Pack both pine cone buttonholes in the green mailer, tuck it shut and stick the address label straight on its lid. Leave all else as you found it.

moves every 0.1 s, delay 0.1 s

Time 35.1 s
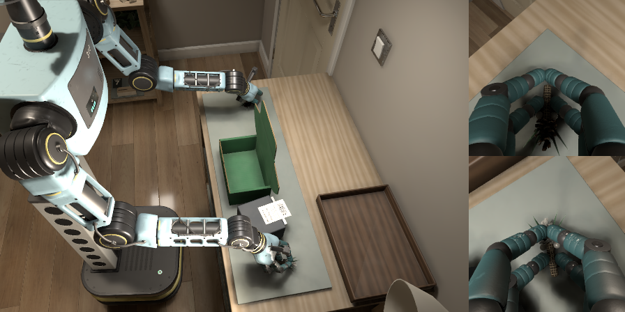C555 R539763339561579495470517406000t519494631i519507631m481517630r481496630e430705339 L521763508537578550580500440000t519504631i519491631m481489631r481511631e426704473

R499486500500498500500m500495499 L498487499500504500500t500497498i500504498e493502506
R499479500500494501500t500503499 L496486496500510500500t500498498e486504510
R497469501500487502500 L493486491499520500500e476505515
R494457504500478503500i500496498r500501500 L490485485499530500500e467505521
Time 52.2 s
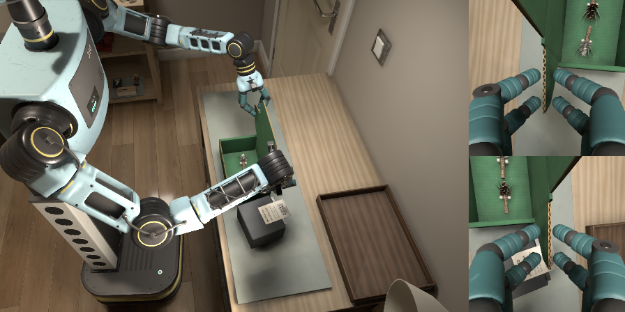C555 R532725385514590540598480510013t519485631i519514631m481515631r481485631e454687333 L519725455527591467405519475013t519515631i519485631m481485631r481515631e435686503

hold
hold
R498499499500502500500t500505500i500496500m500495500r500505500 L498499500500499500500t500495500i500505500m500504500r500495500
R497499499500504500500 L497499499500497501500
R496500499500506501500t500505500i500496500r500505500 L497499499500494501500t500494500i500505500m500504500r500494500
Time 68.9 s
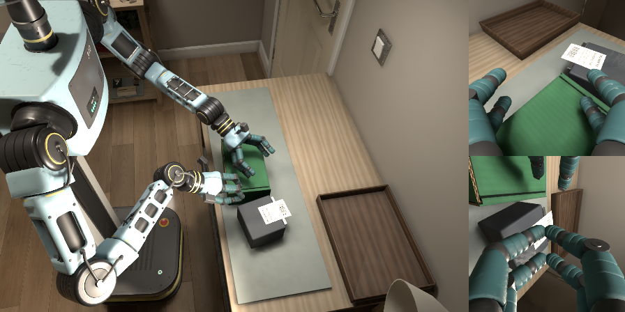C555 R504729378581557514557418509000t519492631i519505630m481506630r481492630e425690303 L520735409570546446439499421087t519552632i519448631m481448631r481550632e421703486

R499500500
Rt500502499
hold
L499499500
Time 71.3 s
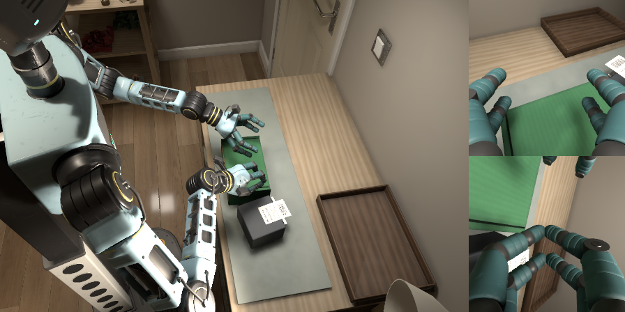C555 R520730391567557547547418532000t519491631i519505630m481506630r481492630e477690290 L517729427587546481479500402087t519552632i519448631m481448631r481551631e396702459

B507459560
L498500502 B505465552
B504472542
B503480530
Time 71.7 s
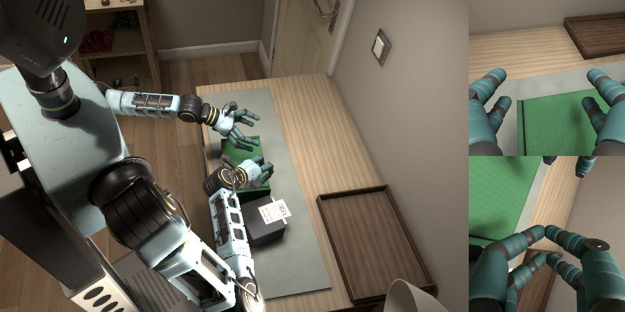C555 R525730398558557558541418540000t519491631i519505630m481506630r481492630e501690291 L516730433589546496496500400087t519552632i519448631m481448631r481551631e390702442

B502489517
hold
hold
hold
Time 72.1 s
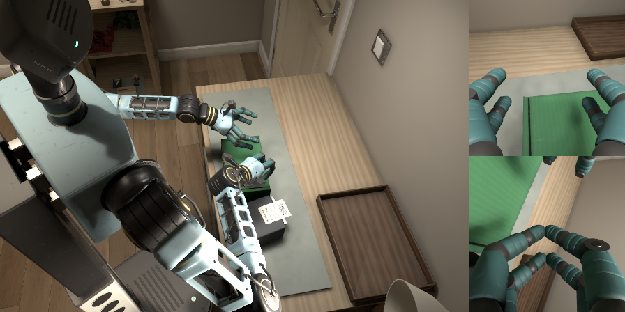C555 R526730400555557560539418542000t519491631i519505630m481506630r481492630e509690293 L515730435589546500501500400087t519552632i519448631m481448631r481551631e389702437

hold
hold
hold
hold
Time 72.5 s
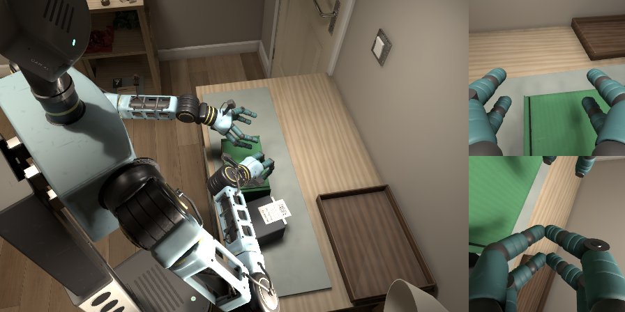C555 R525730400556557560539418542000t519491631i519505630m481506630r481492630e509690292 L515730435589546500500500400087t519552632i519448631m481448631r481551631e389702437

hold
hold
hold
R499499499e501503500 Le501503501
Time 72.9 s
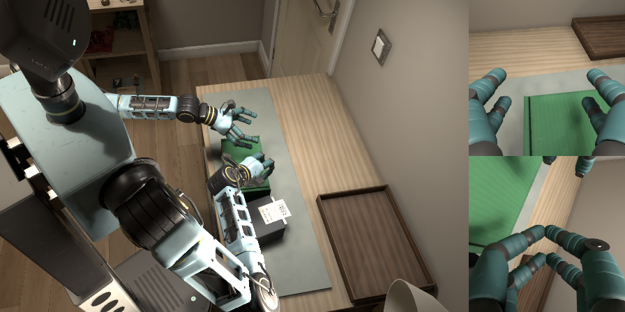C555 R525729400556557560539418542000t519491631i519505630m481506630r481492630e509690292 L515730435589546500500500400087t519552632i519448631m481448631r481551631e389702437

Re502506500 L499499499e501507502
Re503509500 Le501510503
Re504511501 L499498500e501513504
R499498500e505514501 Le501516504
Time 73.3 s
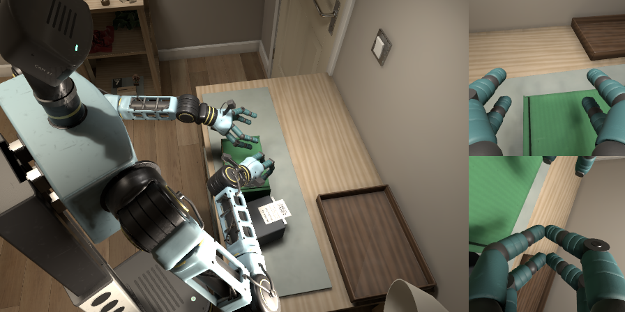C555 R525730400555557560539418542000t519491631i519505630m481506630r481492630e509691292 L515730435589546500501500400087t519552632i519448631m481448631r481551631e389704437

Re506516501 Le502518505
Re506518502 Le502520505
Re506519502 Le503521506
Re506520503 Le504522506
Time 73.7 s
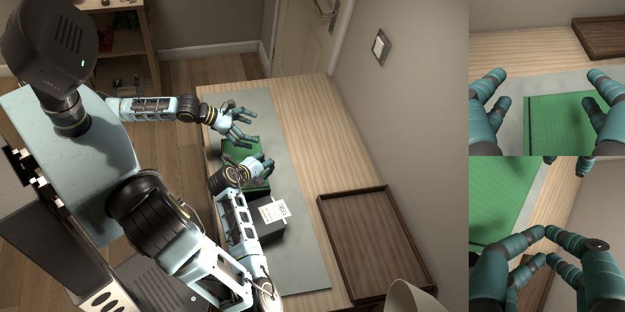C555 R525729400555557560539418542000t519491631i519505630m481506630r481492630e511696292 L515729435589546500500500400087t519552632i519448631m481448631r481551631e389710439

Re506521503 Le504522506
Re506521504 Le505522506
Re506521505 Le505522506
R499500500e506521505 Le506522506
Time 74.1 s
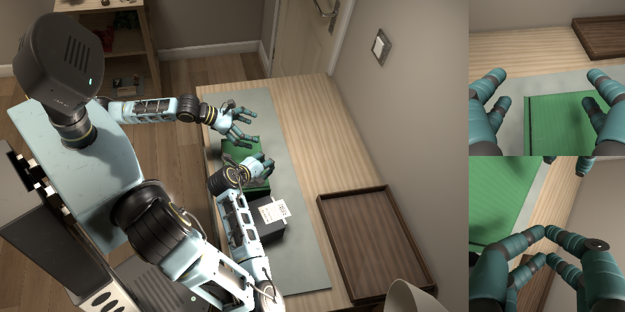C555 R525729400555557560539418542000t519491631i519505630m481506630r481492630e513703293 L515729435589546500501500400087t519552632i519448631m481448631r481551631e391718441

Re506521505 L499500500e506521506
Re506519505 Le506519505
Re505516505 Le506516504
Re504513504 Le505512503
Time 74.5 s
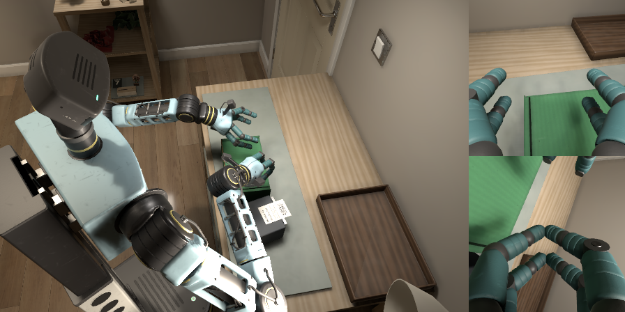C555 R525729400555557560539418542000t519491631i519505630m481506630r481492630e515711294 L515729435589546500501500400087t519552632i519448631m481448631r481551631e392725443

R499500500 L499500499
Re502507502 Le503506502
hold
hold
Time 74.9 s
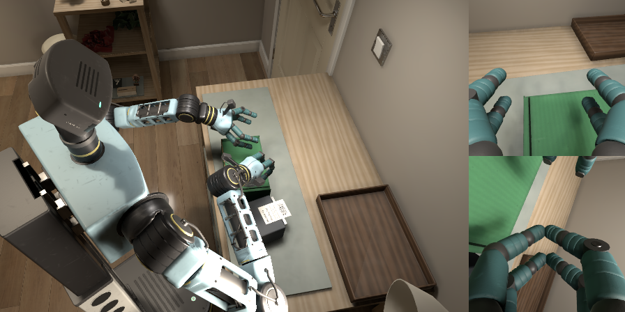C555 R525729400555557560539418542000t519491631i519505630m481506630r481492630e516714296 L515729435589546500500499400087t519552632i519448631m481448631r481551631e394728443

hold
hold
R504500498503495499500t500501499i500499499m500499499r500502499 L498500498501504501500t500490500i500511500m500511500r500488500
R509499497506489498500t500495500i500506500m500506500r500495500 L496501497502508502500
R517498495509482496500t500489500i500514501m500514501r500488501 L493501496503512503500t500490500i500511500m500511500r500489500
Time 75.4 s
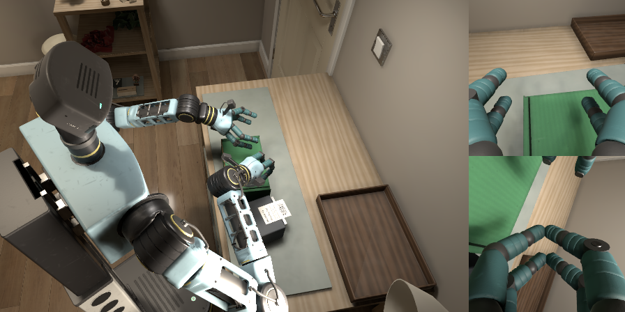C555 R526729400555557562538418542000t519491631i519505630m481506630r481492630e517714295 L515729435589546499499500400083t519549632i519450631m481450632r481549631e394729444

R522497494512476495500t500489501i500515502m500515502r500487501 L491502495504515504500t500490500i500511500m500511500r500489500
R527496492514472494500i500511501m500510501 L489501493504519505500t500489500i500511500m500511500r500488500
R530496490515470494500r500496500 L488502492504522505500t500489500i500511500m500512500r500488500
R533496487515470494500i500502500m500501500 L487503492503524505500t500488500i500512500m500512500r500488500
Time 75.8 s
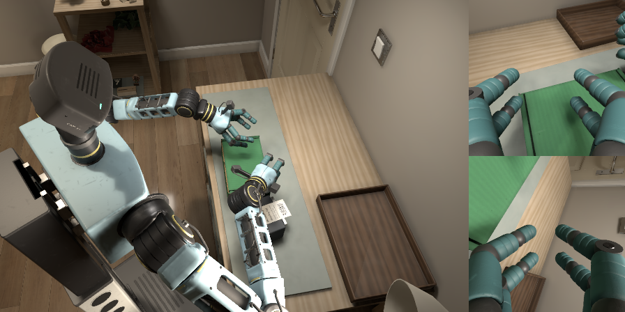C555 R533729399540545580524411539022t519480631i519518631m481519631r481481631e518700279 L512730433585550487483504402055t519535632i519464632m481464632r481535631e392724450

R536497484515470493500t500501500 L486503492502524505500t500487500i500512500m500513500r500487500
R539498479516470492500r500501500 L485503491500524505500t500487499i500513499m500513499r500487499
R540501473515471491500i500499500 L484504491499525505500t500493499i500508499m500507499r500494499
R535506465514470491500m500499500 L484503491498525504500t500495500i500506500m500506500r500495500
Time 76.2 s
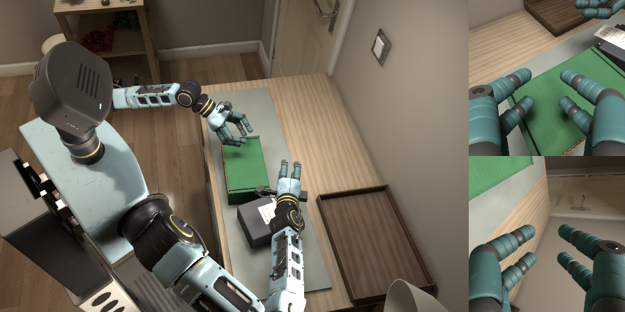C555 R544727395510527596504404527024t519480631i519520631m481520631r481480631e519686273 L507732430575556466456505410026t519520632i519477631m481479632r481520631e392718457

R528512461512469490500r500501500 L484503492496525503500t500499500i500501500m500501500r500499500
R520517457511469490500 L485503493495525502500t500495498i500506498m500507498r500493498
R514521456510469489500 L487503493494524501500t500499500i500503500m500502500r500498500
R507522457509470489500 L489502494494522501500t500496499i500506498m500506498r500494498
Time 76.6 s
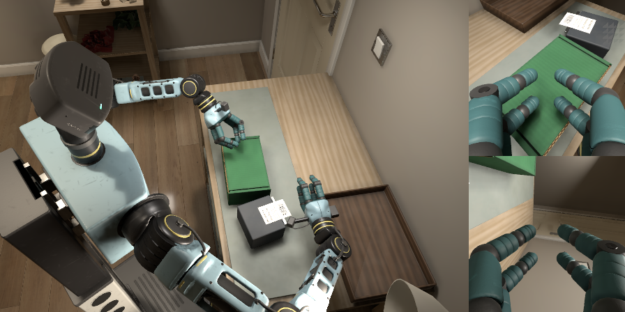C555 R555730383478512597486401509022t519481631i519519631m481520631r481481631e522688278 L502733426560557444432500427016t519515631i519483631m481484631r481516631e394715458

R502521462507472490500 L490502495495519500500t500493498i500510496m500510496r500490496
R497518471505476492500 L492502496496515500500t500501501i500499501m500499501r500502501
R494514481504481493500 L493501497497512500500t500504501
R494509490502488496500 L495501498498507500500
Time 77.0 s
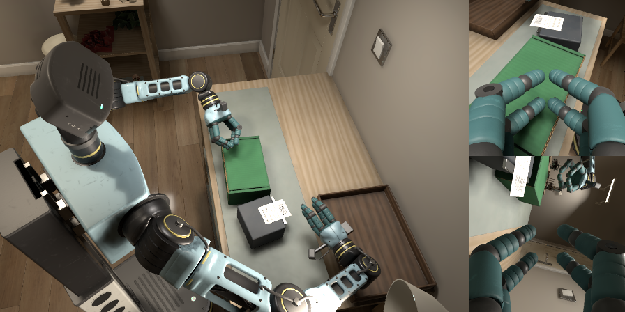C555 R557738368448508585474404493022t519481631i519519631m481519631r481481631e525696290 L499734424544553428416496445003t519510630i519490629m481491629r481509628e398716458

hold
L498500500499501500500m500498500
hold
hold
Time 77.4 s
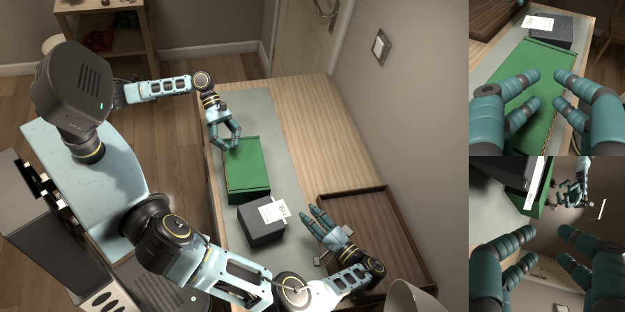C555 R556740366440509580471405489022t519481631i519519631m481519631r481481631e526699296 L498734424540552424413494451013t519515631i519485631m481486631r481515631e400716457

hold
hold
hold
R498499501
hold
R498499501
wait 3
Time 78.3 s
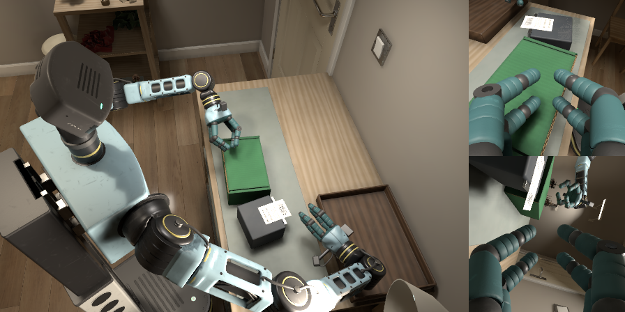C555 R556740366440509579471405489022t519481631i519519631m481519631r481481631e526699296 L498734424539552424413494451014t519515631i519485631m481485631r481515631e400716457

R492510506
R486519512
R480524517
R478521520
R476514520
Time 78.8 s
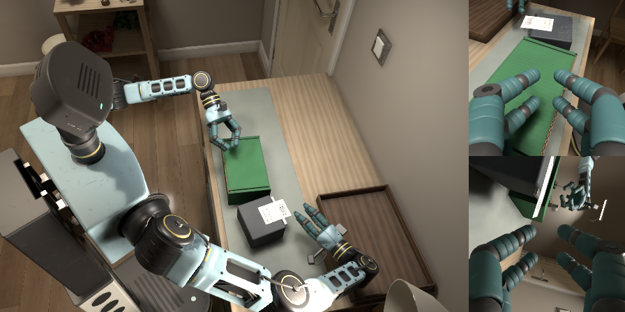C555 R552745369440509579471405489022t519481631i519519631m481519631r481481631e526701297 L498734424539552424413494451014t519515631i519485631m481485631r481515631e400716457

R478506519
R484501513
hold
hold
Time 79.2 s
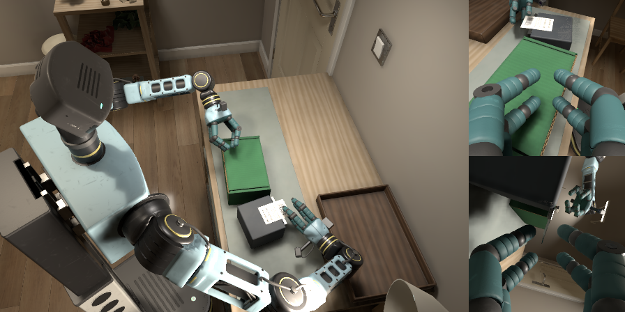C555 R545749376440509579471405489022t519481631i519519631m481519631r481481631e525703296 L497734424539552424413494451014t519515631i519485631m481485631r481515631e400716457

hold
hold
R499498500t500506500i500495500m500496500r500505500
hold
R500497499t500506500i500495500m500496500r500505500
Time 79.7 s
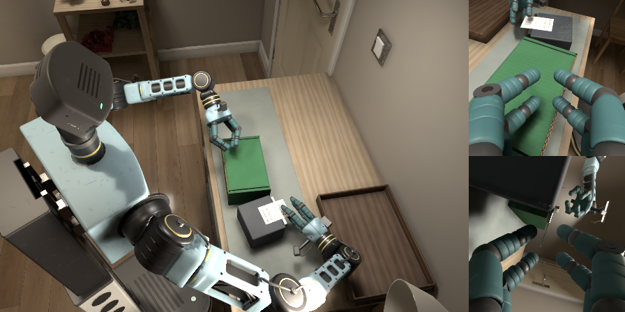C555 R545749376440509579471405489017t519484631i519517631m481518631r481483631e525702296 L498734424539552424413494451014t519515631i519485631m481485631r481515631e400716457

R499497499t500506500i500495500m500496500r500505500
R499497500t500506500i500495500m500496500r500505500
R499497500t500506500i500495500m500496500r500505500
R499497500t500506500i500495500m500496500r500505500
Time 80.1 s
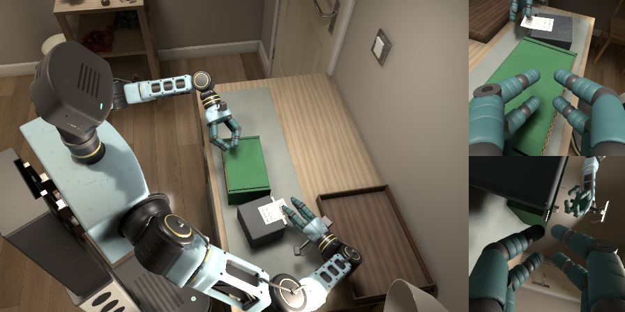C555 R545748376440509579471405489004t518491631i519511631m481513631r481489631e525702295 L498734424539552424413494451014t519515631i519485631m481485631r481515631e400716457

Ri500495500m500496500r500505500
R498497500i500495500m500496500r500505500
R499496500501500499500i500500499m500496500
R500488501502500496500i500500499m500496500
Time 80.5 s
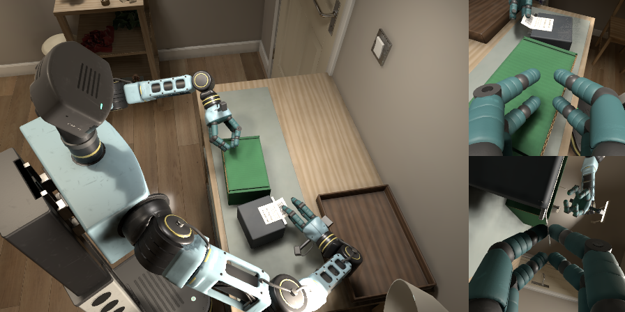C555 R545748376440509579471405489000t519494632i519509632m481509631r481494631e525702295 L498734424539552424413494451014t519515631i519485631m481485631r481515631e400716457

R501479502503500493500t500504498i500495498m500498499r500503498
R502467503504501490500t500507497i500489496m500493497r500509496
R500459507504502489500t500509495i500484493m500488494r500514493
R488458523504504490500t500511495i500482492m500486493r500515493
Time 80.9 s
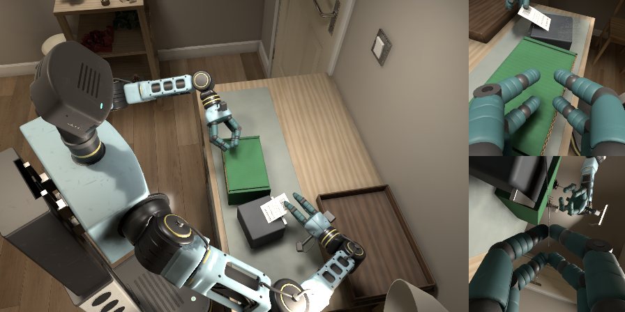C555 R546740377441511580463408486000t519495632i519508631m481508631r481495631e525698292 L498734424539552424413494451014t519515631i519485631m481485631r481515631e400716457

R473462540504507491500i500483492r500514493
R460471555504509492500
R453480562503510492500
R450491564503510491500e503505510
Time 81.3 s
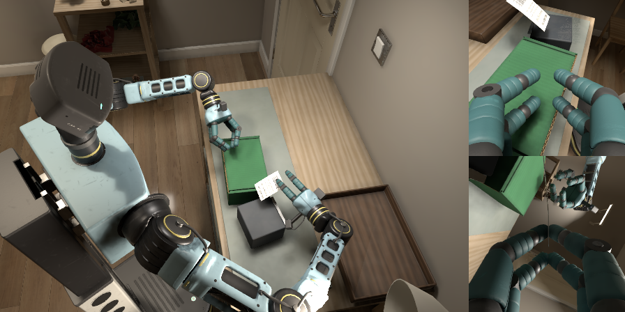C555 R537728391449514585452414485000t519496631i519508631m481507631r481496631e525693285 L497734424539552424413494451014t519515631i519485631m481485631r481515631e400716457

R451500562502511489500
R458507552502511489500
R466510539502510490500
R479508523501507493500
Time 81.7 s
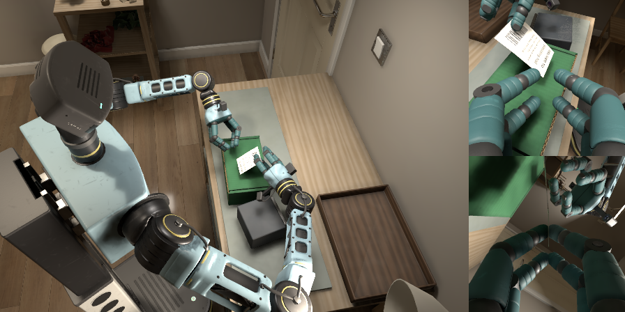C555 R522728412462517591440420490000t519496631i519508631m481507631r481496631e526696290 L497734424539552424413494451014t519515631i519485631m481485631r481515631e400716457

hold
hold
hold
hold
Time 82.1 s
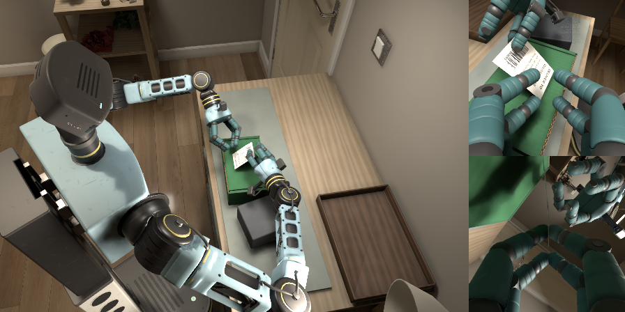C555 R519730416467518593436423492000t519496631i519508631m481507631r481496631e525698292 L497734424540552424413494451014t519515631i519485631m481485631r481515631e400716457

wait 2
R499506500 L501501493
R500513500500500499500 L504502487
R502516500501500494500 L507505481
R503514500502500488500 L509507479
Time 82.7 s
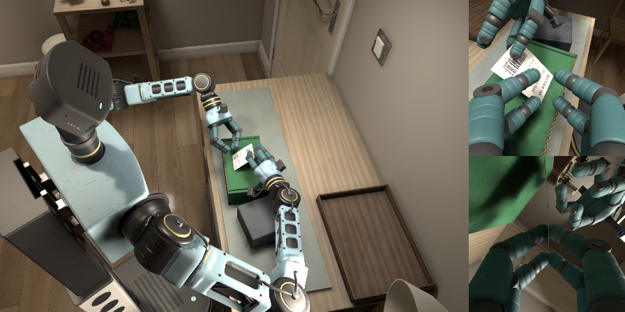C555 R519733416467518593436424492000t519496631i519508631m481507631r481496631e525699293 L498735421539552424413494451014t519515631i519485631m481485631r481515631e401716457

R503511500502500483500 L509510479
R501510500502500482500 L509512481
R499508500502500485500 L508512485
R499506500501500488500 L507512489
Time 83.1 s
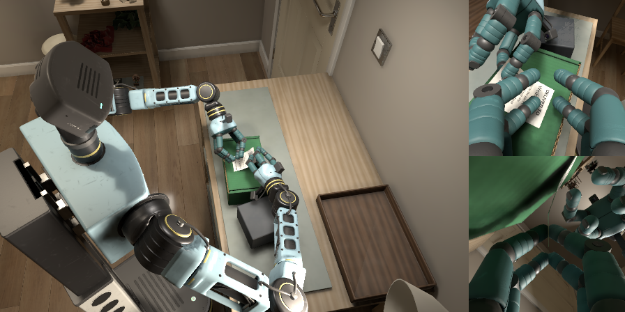C555 R520737416470522593423437490000t519496631i519508631m481507631r481496631e524701293 L502738414539552424413494451014t519515631i519485631m481485631r481515631e404718454

R499503500 L505511494
L503510498
R499500500500500499500 L501508500
L500507500
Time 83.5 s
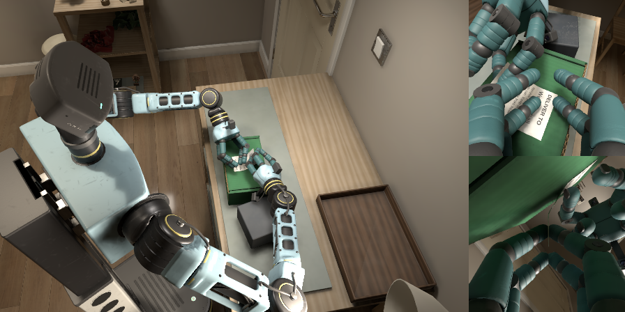C555 R520738416472523593418444489000t519496631i519508631m481507631r481496631e524701293 L504742412539552424413494451014t519515631i519485631m481485631r481515631e406720452

L499505500
Lm500499501
hold
hold
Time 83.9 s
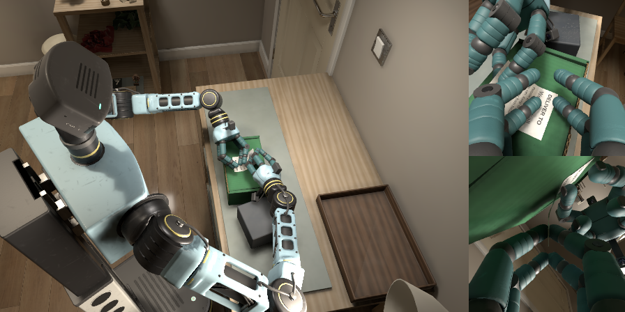C555 R520738416472523593418444489000t519496631i519508631m481507631r481496631e524702293 L504743412540551424413495451014t519515631i519485631m481486630r481515631e406720452

hold
Lm500498502
R500499499 Lm500497502
hold
hold
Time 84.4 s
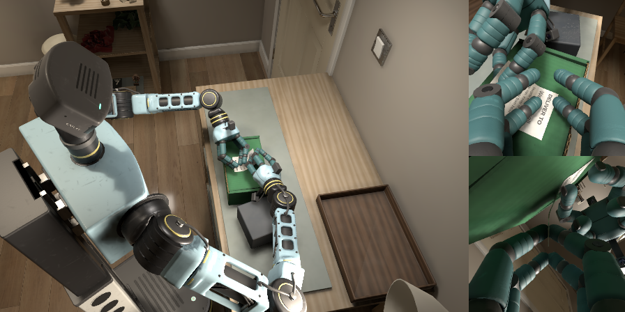C555 R520738416472523593418444489000t519496631i519508631m481507631r481496631e524702293 L504743412540551424413495451014t519515631i519485631m481486631r481515631e406720452

Rt500507496i500488495m500490495r500510495 Lm500496502
Rt500503499i500496499m500497499r500504499
R500500500t500499500i500501500m500501500r500499500
Rt500497500i500503500m500503500r500497500
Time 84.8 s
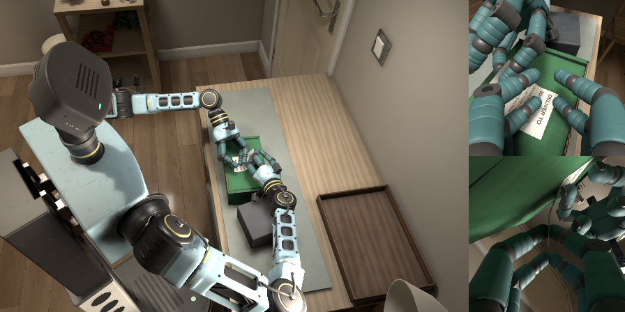C555 R520738416472523593418444489000t519496631i519508631m481508631r481496631e524702293 L504743412540551424413495451014t519515631i519485631m481486631r481515631e406720452

Rt500495500i500505500m500505500r500495500
Rt500487500i500510500m500508500r500490500 Lm500495502
Rt500486499i500506499m500505500
Rt499488499m500503500
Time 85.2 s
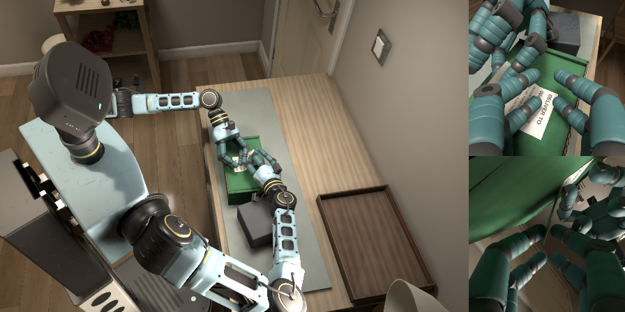C555 R520739416472523593418444489006t519490631i519513632m481513631r481491631e524702293 L504743412540551424413495451013t519515631i519485631m481486631r481515631e406720452

Rt499492499
Ri500503501 Lm500496501
Li500497501
R502499500t499498501i500504501 Li500496501
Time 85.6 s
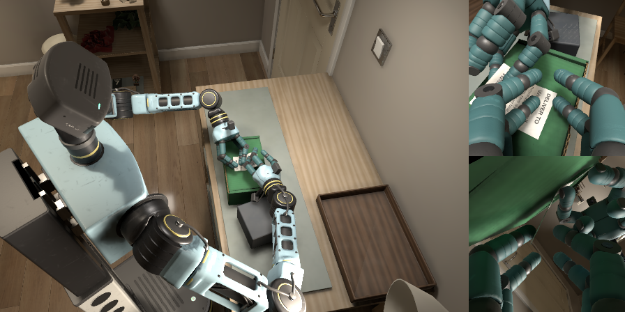C555 R520739416472523593418444489018t519480630i519514630m481516631r481485631e524702293 L504743412540551424413495451012t519515631i519487631m481484632r481515631e406720452

R502499500t499500502 Lm500497501
R503499500 Li500496501
R503498501t499500501i500503501 Li500496501m500498501
R503498501t499500501i500502501
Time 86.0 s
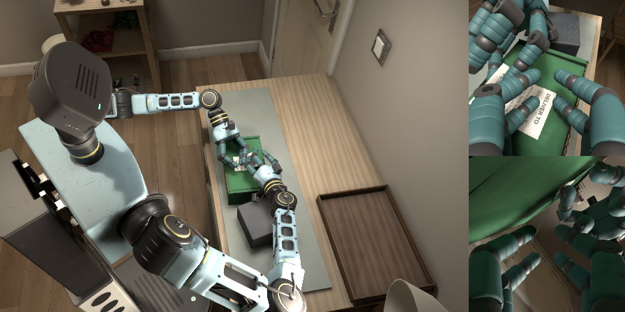C555 R520738416472523593418444489019t518481631i519517631m481516631r481484631e524702293 L504743412540551424413495451013t519515631i519486631m481484631r481515631e406720452

R504498501t500500501 Li500497501
R505499501t500500501
R505498501i500499500 Li500499500m500499500
R505498501t499499500 Li500501499
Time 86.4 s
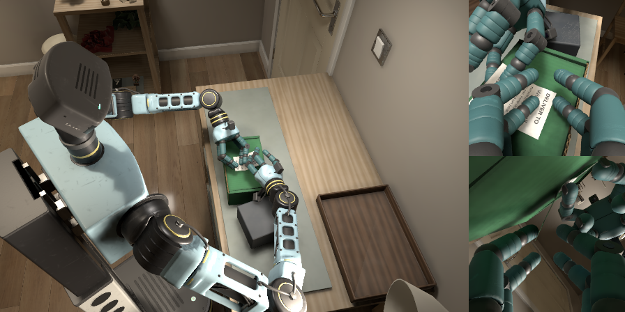C555 R521738416472523593418444489018t519484631i519518632m481516631r481484631e524701293 L504743412540551424413495451016t519515631i519483632m481483631r481515631e406720452

R506498500t499498500 Li500502499m500500501
R505499500t500500499i500499500 Lm500500501
R504499501 Lm500500501
R502499501 Li500501500
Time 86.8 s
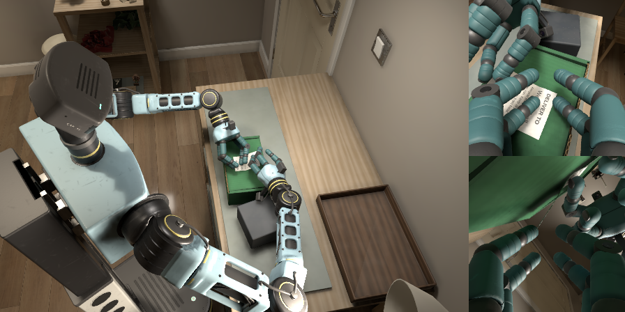C555 R524738416472523593418444489018t518483631i519517632m481516631r481484631e525701294 L504743412540551424413495451015t519515631i519484631m481484631r481515631e406720452

hold
hold
R500499500
R501499500
R502499500 Lm500501500
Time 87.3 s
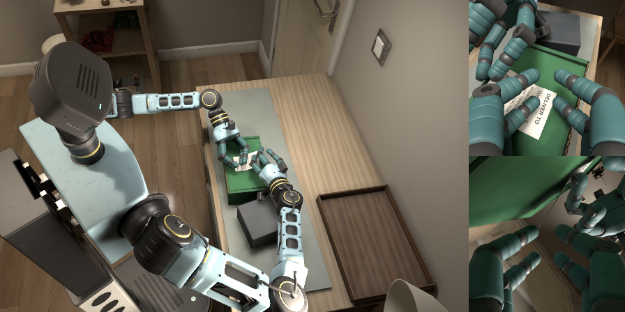C555 R524738417472523593418444489017t518484631i519517632m481516631r481484631e525701294 L504743412540551424413495451014t519515631i519485631m481484631r481515631e406720452

hold
R501499500
R501499500
R501499501
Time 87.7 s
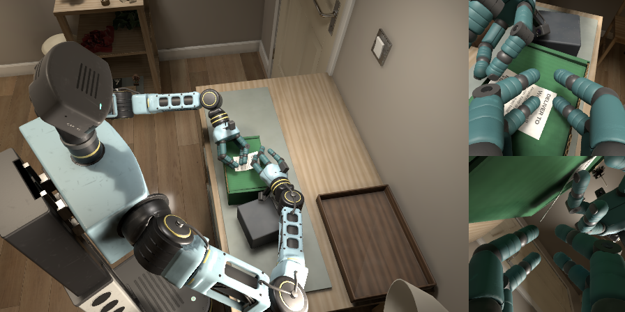C555 R525737416472523593418444489017t518484631i519517632m481516631r481484631e525701294 L504743412540551424413495451014t519515631i519485631m481484631r481515631e406720452

R501500501
hold
R500500500
Lm500501501
